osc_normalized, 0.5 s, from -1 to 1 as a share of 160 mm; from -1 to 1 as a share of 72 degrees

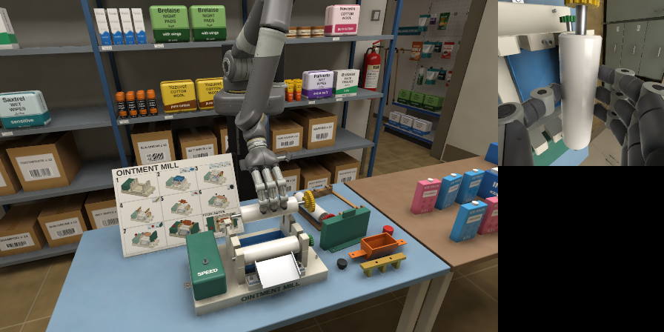R 570 158 213, 61 27 -75, 72 20 66, 42, tips 0 -37 175, 30 28 178, 0 28 178, -30 29 178. Base. Camera 1247 193 664, -89 -13 -43, -13 99 -3

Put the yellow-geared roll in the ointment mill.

[0.087, -0.071, -0.231, -0.026, -0.056, 0.057, 0.64, 0.000, 0.000, 0.000, 0.000, 0.000, 0.000, 0.000, 0.000, 0.000, 0.000, 0.000, 0.000, 0.000, 0.000, 0.000]
